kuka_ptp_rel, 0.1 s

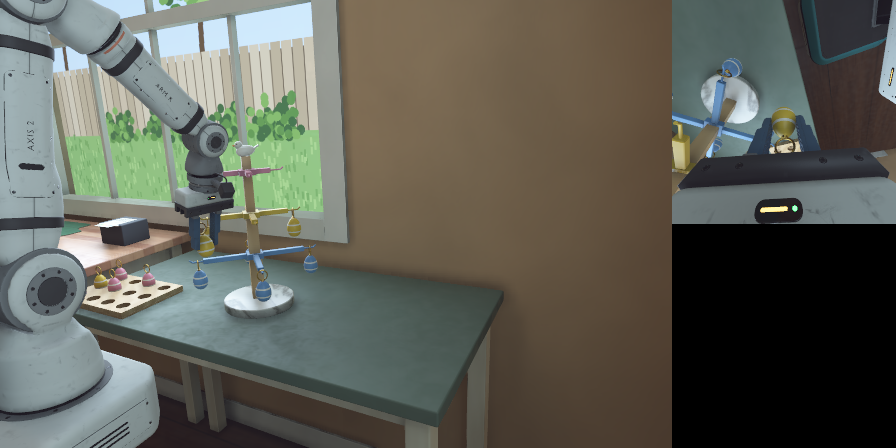R joints 2 3 129 18 46 -90, 432 33 224, 6 22 -97, -97 25 0, 33. Torso joints 415. Camera -278 -691 487, 84 48 -24, 48 -88 -5

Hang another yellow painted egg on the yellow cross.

PTP_REL {A1 3.14, A2 1.42, A3 -1.55, A4 2.67, A5 -0.55, A6 1.14}
GRIP(28.7)
